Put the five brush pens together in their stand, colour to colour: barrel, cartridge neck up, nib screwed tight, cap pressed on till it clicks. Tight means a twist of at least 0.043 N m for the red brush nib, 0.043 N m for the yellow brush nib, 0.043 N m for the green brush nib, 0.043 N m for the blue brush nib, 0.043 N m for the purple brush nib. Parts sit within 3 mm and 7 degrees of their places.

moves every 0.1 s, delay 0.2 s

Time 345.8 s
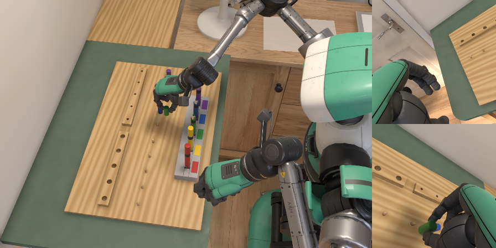C553 R489754454496600502407496537004t515533624i516559625m506544568r491540561l479540555e566694511 L522715361500600500600500500042t515482624i523425625m506425625r490460566l479461559e568711290

R536476483500506499500m500500497r500501497l500501498
R531482485500505499500
R521491490500504499500t502511497m500500497l500501498
R512499494m500501498r499501499
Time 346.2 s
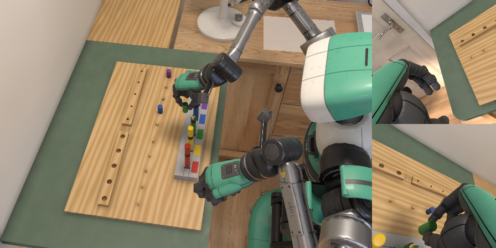C553 R504742447496600502411496545004t515533624i516559625m506544565r491541558l479540553e570687510 L522715361500600500600500500042t515482624i523425625m506425625r490460566l479461559e568711290

hold
hold
R500500500r500502499l500501499
hold
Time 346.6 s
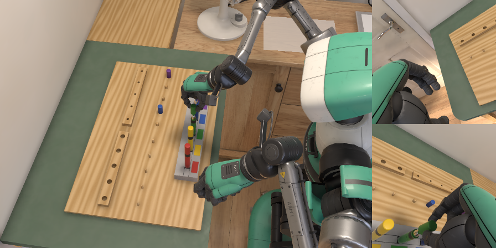C553 R508742445497600502412496548005t516533624i516559625m506545563r490541556l478541551e571685508 L522715361500600500600500500042t515482624i523425625m506425625r490460566l479461559e568711290

R501500500
R501501501501500501500
R502503502501500502500e503497500
R502507501501500502500
R501510500
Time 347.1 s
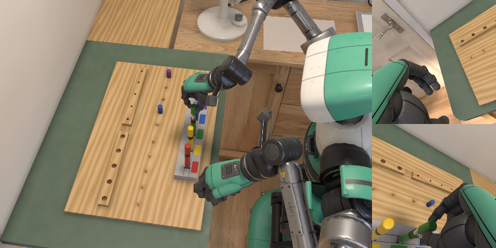C553 R509742445496600503412495548005t516533624i516559625m506545563r490543556l478542550e571685508 L522715361500600500600500500042t515482624i523425625m506425625r490460566l479461559e568711290

R500512500
R500513500
R500511501
R501507500
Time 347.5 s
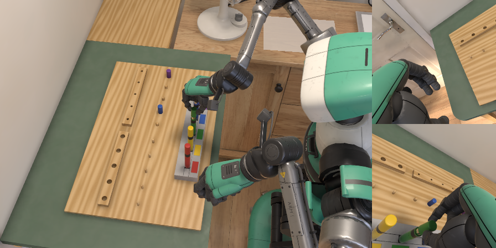C553 R509746445495600503412494547005t516533624i516559625m506545563r490543556l478542550e570685508 L522715361500600500600500500042t515482624i523425625m506425625r490460566l479461559e568711290

R501503500
hold
hold
hold
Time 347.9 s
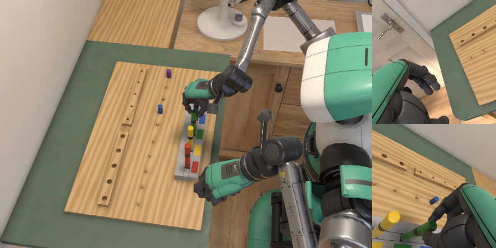C553 R509749445495600503412494547005t516533624i516559625m506545563r490543556l478542550e570686508 L522715361500600500600500500042t515482624i523425625m506425625r490460566l479461559e568711290

R500499500t501506499i501495499
Rt499500500i500499500
R500499500t500499500i500501500
R500499500t500498500i500501500
Rt501498500i500502500
Rt500497500i499503500
Rt500492500i499509500m500498503r500498504l500498503
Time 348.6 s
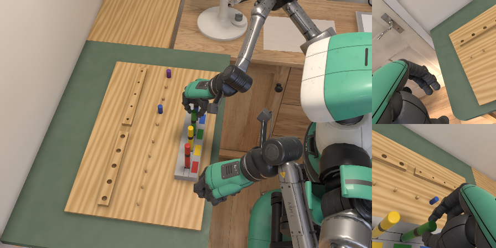C553 R509749445495600503412494547007t515531624i516561626m506545563r490543556l478542550e570686508 L522715361500600500600500500042t515482624i523425625m506425625r490460566l479461559e568711290

R500500499t499487500i499514500m500499504l500499503
R502502495t500488500i500514500m500499508r500498507l501498506
R504504491500500501500t500492500m500499507l501499503
R504508489m500500506r500500503
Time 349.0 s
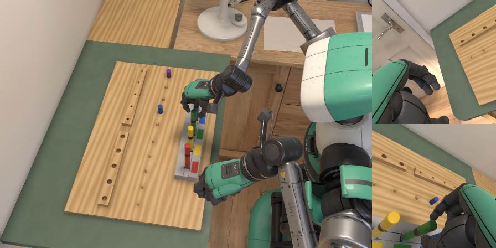C553 R509749445495600503412494547018t515524624i515569626m506544565r490541558l478541553e570686508 L522715361500600500600500500042t515482624i523425625m506425625r490460566l479461559e568711290

R503510491501500502500m500500504r500500502l500500502
R502509495r500500502
R501508498
R500508500r500500502l500500502
